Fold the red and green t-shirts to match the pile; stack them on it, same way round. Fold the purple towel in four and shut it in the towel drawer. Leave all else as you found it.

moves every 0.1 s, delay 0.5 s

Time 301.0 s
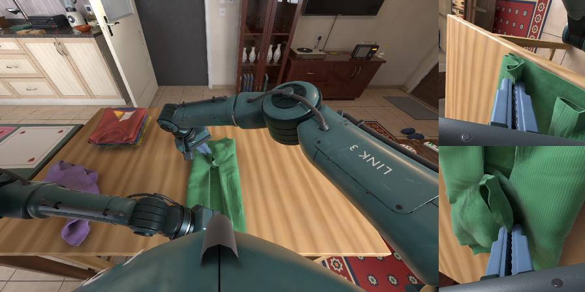C545 R491616353539589524416545470003e532541307 L510618281579562500438579500004e393570285 E500545

R499499500 L499497500
R498499499 L498497500
R497499498 L497498500
R493499497500500504500 L492497500
R489499496500500508500 L487497501
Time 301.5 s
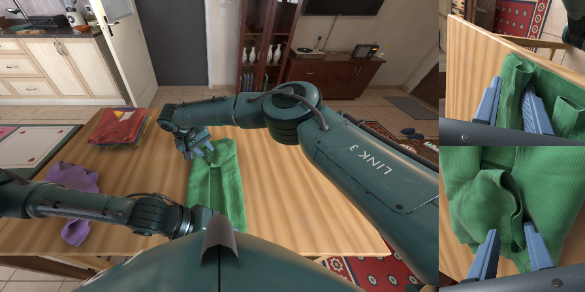C545 R491615353539589524416545470030e532541307 L510617281579562500438579500026e392570285 E500545

R487498495500500509500 L484497501
R487498494500500509500 L485497500
R494494496500503508500 L488495501499500504500
R503490499499506507500 L493494502499500508500
R507488501498507507500 L496493502499500509500
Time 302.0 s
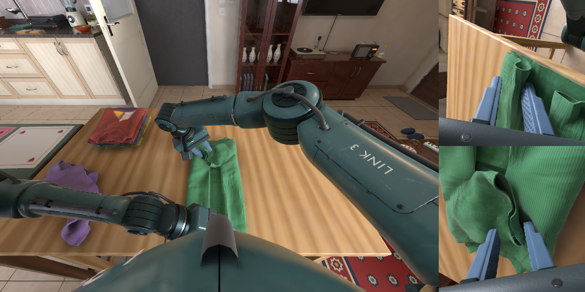C545 R488615352534591524414541470030e533541307 L506615281579561500439579500026e389567283 E500545

R508487501497508506500e516490503 L496493503499499509500
R508487500498508506500e515489503 L495493503500499510500
R508487500498507506500 L495493503500499510500
R508488500498507506500 L495493503499499510500
R507487501498508506500 L496492503499500509500
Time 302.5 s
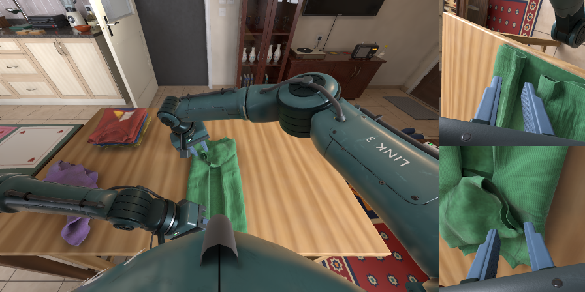C545 R486612351524595522408529474030e537538308 L501613282574567500433574500026e386561282 E500545

R507488500498508506500 L495492502500500509500
R507488500498507506500 L495492503500499510500
R507487501498507506500 L495493503499499510500
R507488501498507505500 L496493503499499509500
R504493500 L497495502500500505500
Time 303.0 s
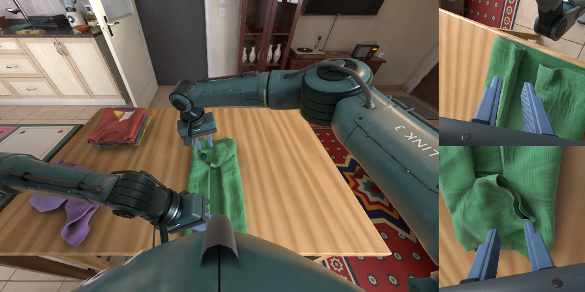C545 R490604351515598516402516488030e548533310 L498609284560580500420560498026e391553290 E500545

R501497500499502501500 L499498501500500502500
hold
R501500500500500500500
hold
R500500500
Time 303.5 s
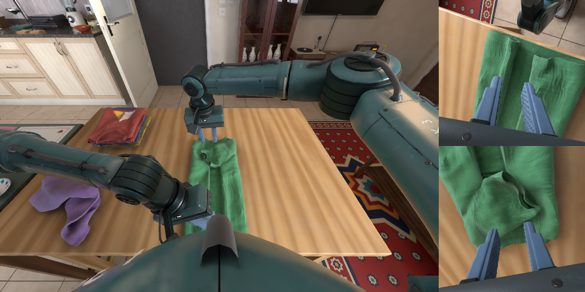C545 R493598351507599511400507499030e555531311 L496605285547588500412547496026e396547295 E500545

R500500501500501500524 L500500500500500501540
R503501502500506501500 L501501500500500504540
R507501503499511502500 L502502501500501507540
R509500504499513503500 L503503502500501509540
R509500504499514503500 L502503502500501510540
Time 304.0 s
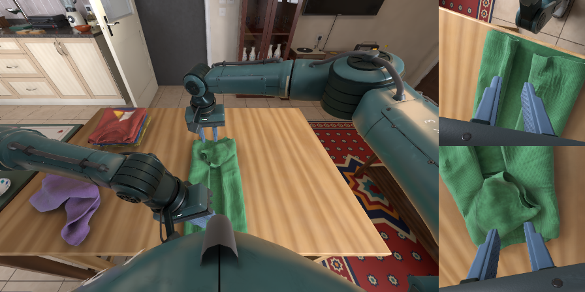C545 R493598351507599511400507500030e555531311 L496605285547588500412547496026e396547295 E500545

R508500504499514503500e509498499 L502502502500501510540
R509500504499514503500 L502502502501501509539
R509500504499513502500 L502502502501500509500
R509500504499513502500 L502502502500500510500
R509500504500514503500 L502502502500501510500
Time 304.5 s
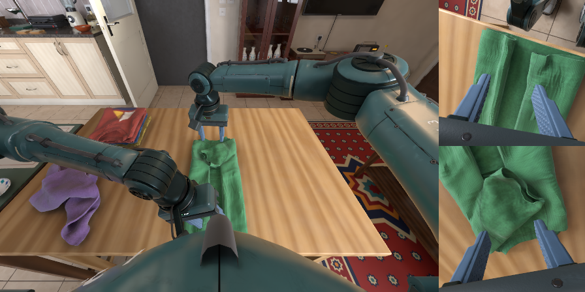C545 R496598353506599509401504515054e557532311 L497606285537593500407537497057e402545299 E500545

R509500504500514503500 L502502501500501509500
R508500504499514503500 L502502501500501509500
R508500504499514503500 L502502502500501509500
R509501504498514503500 L501504501500500507500
R509502505498514503500e507500499 L501505500500500504500
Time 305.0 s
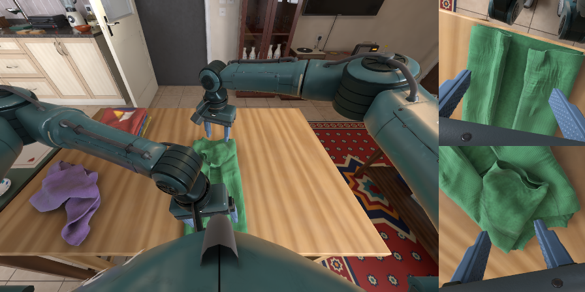C545 R501598355502600507409499542054e562532311 L498607287519598500402519499100e416541307 E500545

R508502505498515502500e505499499 L500507500500500502500e507499501
R509501505498515502500e506500499 L500507500500500502500
R509501504497514503500 L500506500500500502500
R509502504497514503500 L500506500500500503500
R508502504498515503500 L500507500
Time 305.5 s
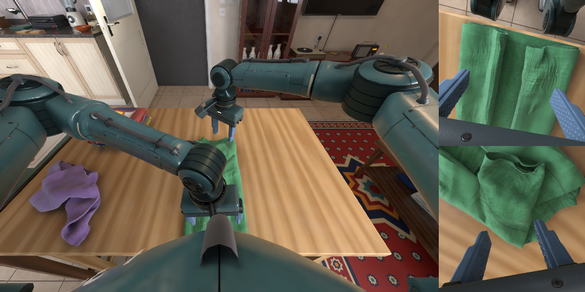C545 R506599357498600504423496564054e567533310 L499609287506600500400506500100e425539309 E500545

R509501505498515503500 L500508500500500502500
R508501505498515503500 L500509500
R506502506498515503500 L500510500
R505502506498516503500 L500511500
R506502506498516503500 L500511500
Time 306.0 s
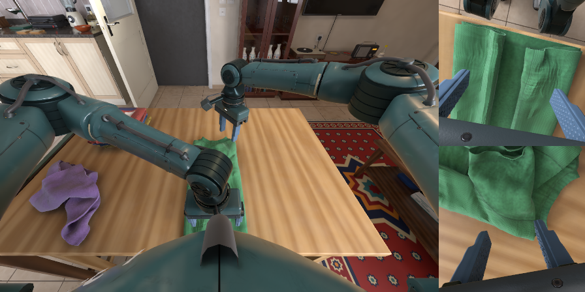C545 R511600359494600501443496582054e570534310 L499612287501600500400501500100e428540310 E500545

R506502506499515503500e505499499 L500511500
R505502506499514503500 L500511500
R504500504499509502500 L500507500
hold
R500500500
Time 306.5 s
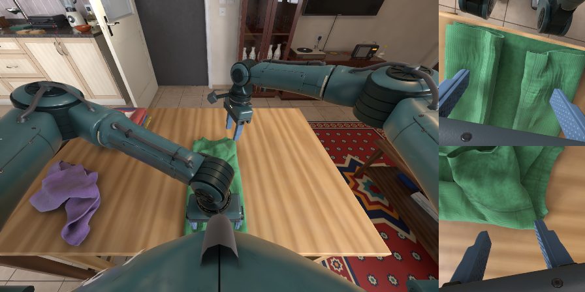C545 R514601362489599499469497595054e573536310 L499618287500600500400500500100e430543310 E500545

hold
hold
hold
L500501500
L500502500
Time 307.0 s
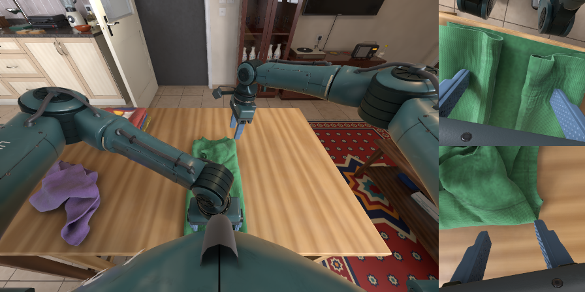C545 R516601364486599500483498598054e574535309 L499621287500600500400500500100e430545310 E500545

L500502500
L500502500
L500503500
L500503500
hold
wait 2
